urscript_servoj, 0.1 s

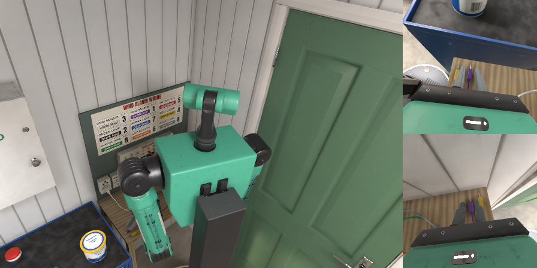R joints 5 -1 -12 77 -42 -80 90, 524 -299 46, 21 -63 -74, -94 -33 1, 22. L joints -13 -9 -7 92 -48 -100 117, 316 267 46, -22 63 -74, 94 34 0, 22. Torso joints 931. Base. Camera -586 339 1342, 72 -36 -59, -39 -92 9
servoj([0.0824, -0.0115, -0.2077, 1.3467, -0.7361, -1.3896, 1.5654]) # right
rq_move(205) # right
servoj([-0.2231, -0.1625, -0.1281, 1.6061, -0.8458, -1.7426, 2.0376]) # left
rq_move(205) # left
set_torso([0.931])
set_base([0.000, 0.000, 0.0000])

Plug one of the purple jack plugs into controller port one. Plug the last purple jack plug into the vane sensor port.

servoj([0.0841, -0.0109, -0.2091, 1.3359, -0.7359, -1.3808, 1.5686]) # right
servoj([-0.2197, -0.1615, -0.1253, 1.5948, -0.8426, -1.7345, 2.0417]) # left
